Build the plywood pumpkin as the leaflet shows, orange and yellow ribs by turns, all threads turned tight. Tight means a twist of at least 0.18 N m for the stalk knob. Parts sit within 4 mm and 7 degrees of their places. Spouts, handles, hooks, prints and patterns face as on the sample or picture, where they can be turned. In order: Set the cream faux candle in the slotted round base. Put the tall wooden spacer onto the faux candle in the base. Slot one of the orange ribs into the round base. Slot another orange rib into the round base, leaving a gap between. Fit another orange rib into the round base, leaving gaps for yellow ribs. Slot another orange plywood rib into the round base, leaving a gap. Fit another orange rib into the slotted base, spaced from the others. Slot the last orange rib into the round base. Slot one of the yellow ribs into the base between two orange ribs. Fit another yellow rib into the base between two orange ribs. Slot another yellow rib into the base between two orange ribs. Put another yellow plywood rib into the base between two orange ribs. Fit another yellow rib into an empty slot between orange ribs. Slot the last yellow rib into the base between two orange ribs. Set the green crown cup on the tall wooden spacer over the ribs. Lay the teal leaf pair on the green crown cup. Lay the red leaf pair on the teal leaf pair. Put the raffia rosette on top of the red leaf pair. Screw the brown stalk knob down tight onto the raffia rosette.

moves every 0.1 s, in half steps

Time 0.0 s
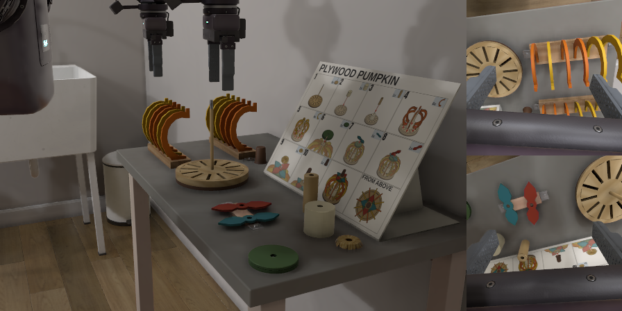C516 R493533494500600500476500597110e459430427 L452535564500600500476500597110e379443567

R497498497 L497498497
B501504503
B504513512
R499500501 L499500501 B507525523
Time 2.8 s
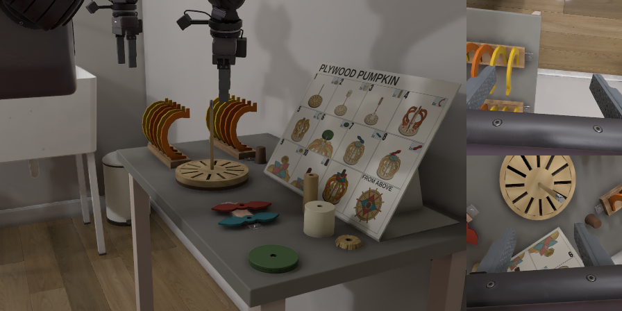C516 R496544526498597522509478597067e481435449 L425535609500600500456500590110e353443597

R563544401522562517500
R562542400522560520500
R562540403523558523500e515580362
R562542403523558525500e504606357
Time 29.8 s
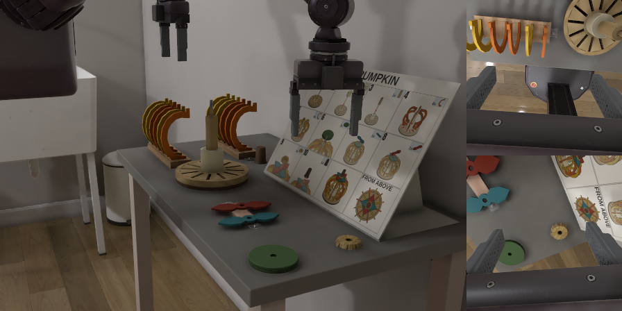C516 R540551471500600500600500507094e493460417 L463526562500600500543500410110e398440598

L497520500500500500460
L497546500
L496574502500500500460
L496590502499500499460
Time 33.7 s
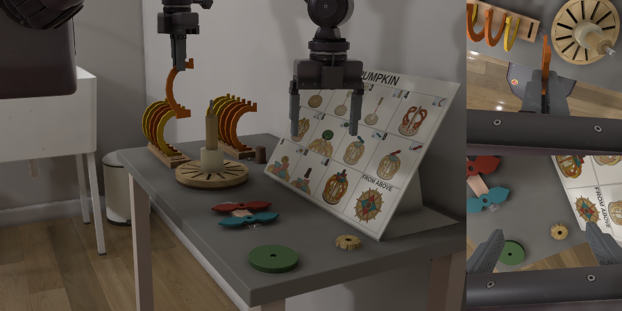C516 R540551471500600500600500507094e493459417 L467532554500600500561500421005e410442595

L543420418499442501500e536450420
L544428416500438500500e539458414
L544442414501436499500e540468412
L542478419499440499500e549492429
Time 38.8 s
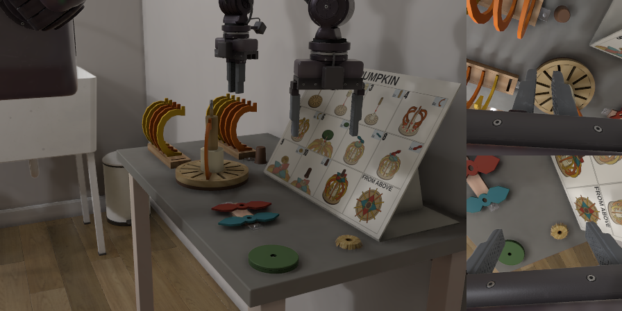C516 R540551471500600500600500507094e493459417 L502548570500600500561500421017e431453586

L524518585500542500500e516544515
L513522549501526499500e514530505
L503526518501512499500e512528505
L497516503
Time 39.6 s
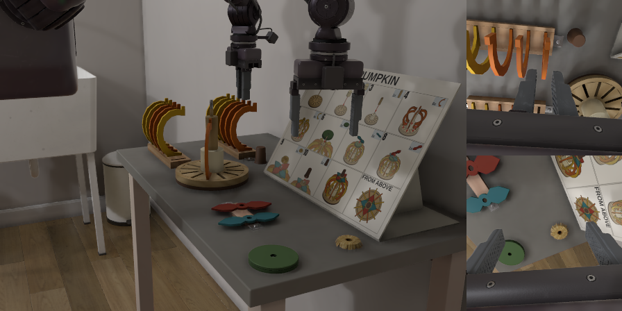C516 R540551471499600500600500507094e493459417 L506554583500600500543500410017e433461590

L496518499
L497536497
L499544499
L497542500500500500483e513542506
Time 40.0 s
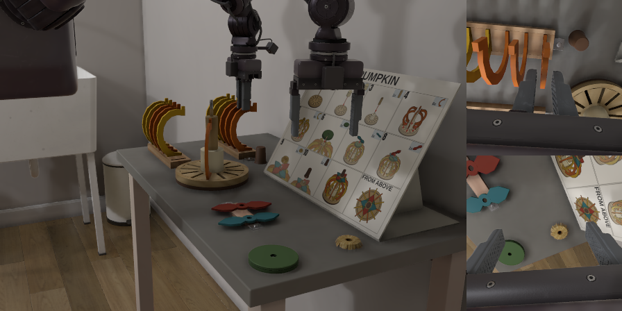C516 R540551471499600500600500507094e493459417 L506561582500600500543500410017e435464590

L497524500
hold
hold
hold
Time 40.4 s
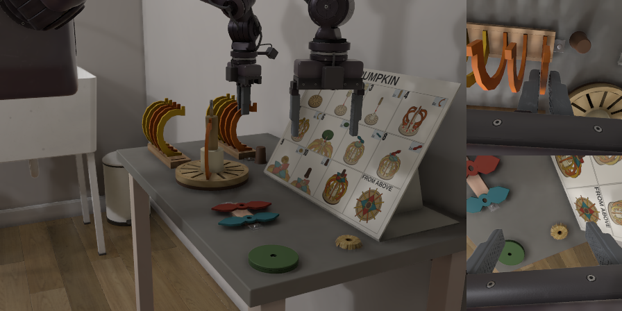C516 R540551471499600500600500507094e493459417 L506564582500600500543500410011e435468591

hold
L496500502
hold
L497498500
L497484500
L497470500500498500500
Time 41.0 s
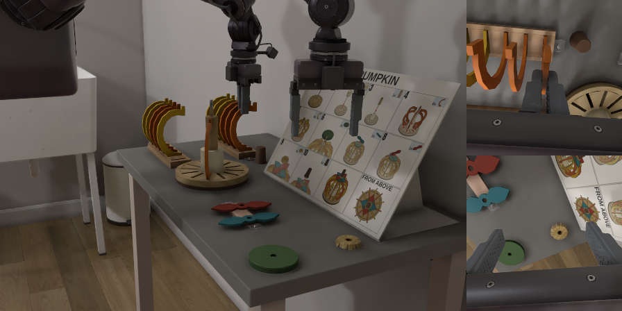C516 R540551471499600500600500507094e493459417 L506564582500600500543500410005e435467591

L495464490500488500500
L493466478500476500500
L492470455500452500500
L489474434500430500500e509500490
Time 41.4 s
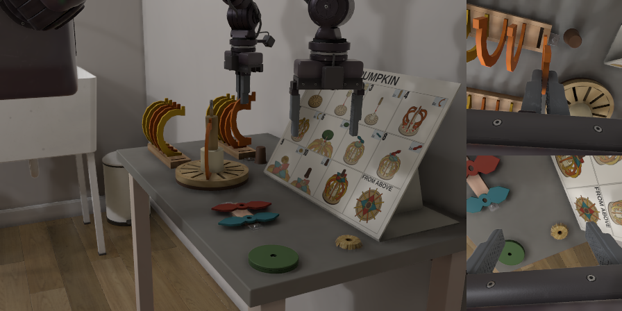C516 R540551471500600500600500507094e493459417 L505556577500600500561500420005e434465591

L488474423500416500500e511486478
L488472417500408500500e512476471
L486472413500406500500e515476465
L486472413500406500500e515476462
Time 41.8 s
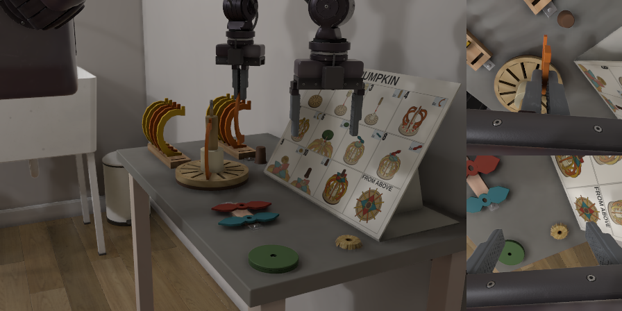C516 R540551471499600500600500507094e493459417 L503550559500600500597500475005e436460586

L488472414499406499500e513472458
L488472414497406500500e514476457
L488470417499406501500e516482455
L486474419500408500500e514482454
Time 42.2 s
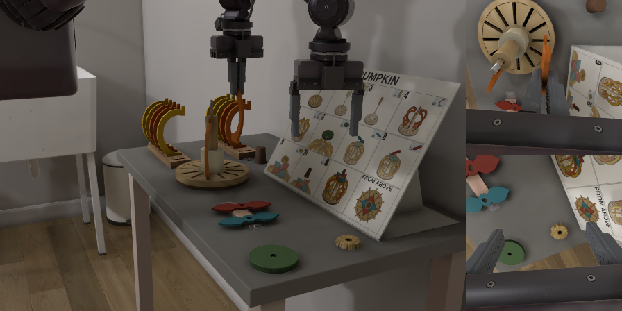C516 R540551471499600500600501507094e493460417 L501544540500600500590500544005e438455577

L487490430500420500500e517494462
L489510445500438500500e519508472
L494546468499460501500e522526484
L496572486499480499500e524540494
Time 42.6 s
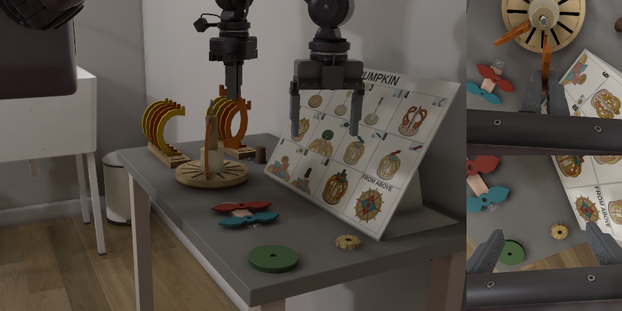C516 R540551471500600500600500507094e493459417 L499547528499600500560500580005e442455571

L497568497499494499500
L496546502
L496520502
hold
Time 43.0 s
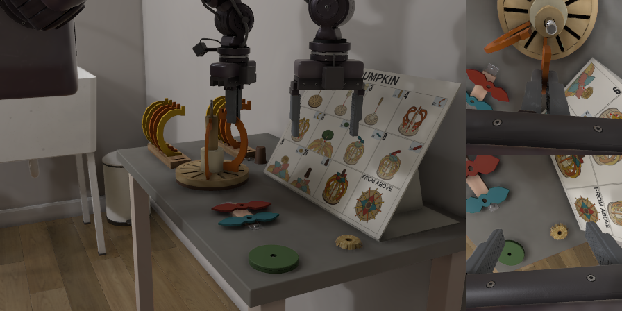C516 R540551471499600500600501507094e493459417 L499558527500600500557500582005e445461572

L497498500
hold
hold
L499502501
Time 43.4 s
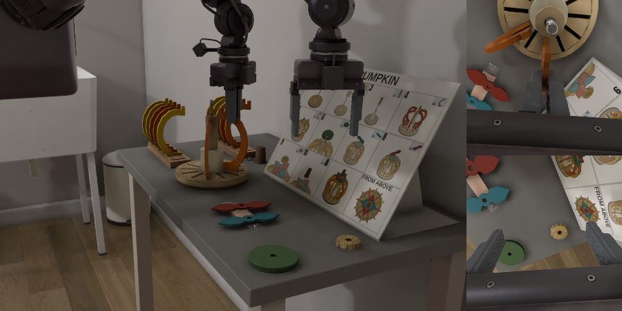C516 R540551471499600500600500507094e493459417 L499558527500600500558500582005e445461572

L499504501
L497506500
L497508500
L496508502
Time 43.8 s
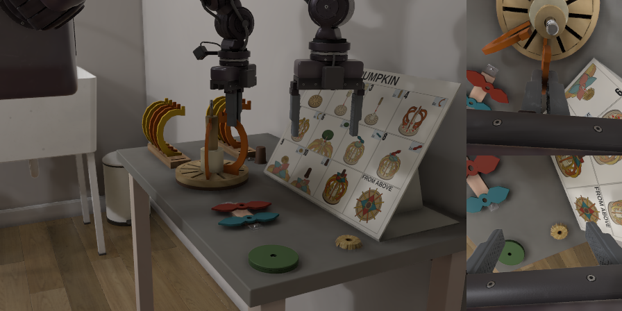C516 R540551471499600500600500507094e493459417 L499560527500600500558500582005e445462572

L497508503
L497510500
L497510500
L497510500
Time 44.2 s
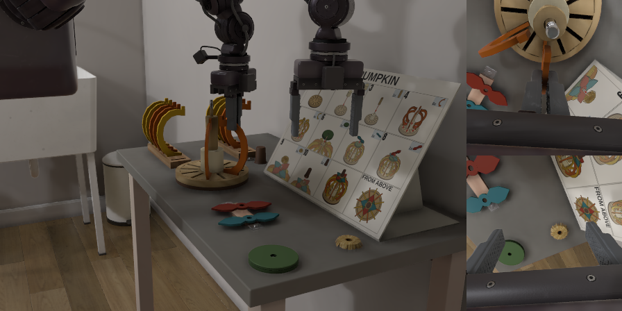C516 R540551471499600500600500507094e493459417 L499562527500600500558500582005e446464572

L497508500
hold
hold
hold
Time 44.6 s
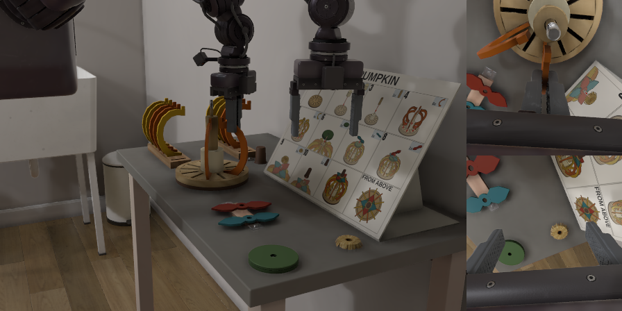C516 R540551471500600500600500507094e493459417 L499563527500600500558500582005e446464572

hold
hold
hold
L496500502500500500512
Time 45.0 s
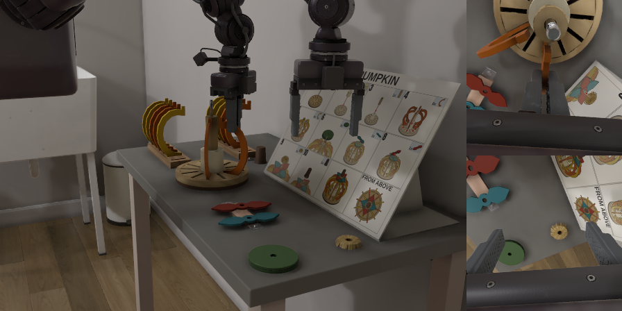C516 R540551471499600500600501507094e493459417 L499563527500600500558500582005e446464572

hold
hold
hold
L499498501
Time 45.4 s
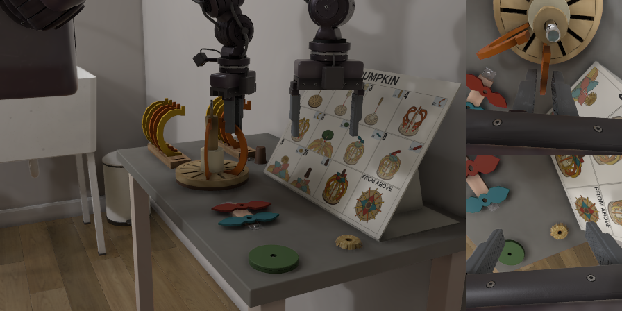C516 R540551471499600500600501507094e493459417 L499563527499600500558500582017e446465572

hold
L497490500
L497476500
L496450502
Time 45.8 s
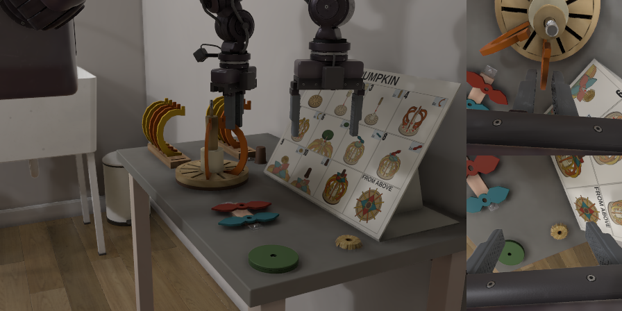C516 R540551471499600500600501507094e493459417 L500559527499600500558500582017e446463572

L495420503500502500500e481456497
L487410512500514500500e472446502
L473424527500532500500
L457454545500552500500
